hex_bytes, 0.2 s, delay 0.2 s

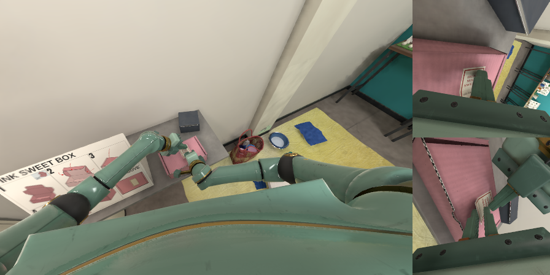R -84 626 292, -39 61 69, -30 -80 52, 12. L -106 629 344, 54 77 32, 67 -63 39, 0. Base. Head -10 58. Camera 1530, 1 84 54, 100 -1 0

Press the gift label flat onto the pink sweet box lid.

80681E74C82C7FB7F9E368007F880A800800800FFF800800800800800
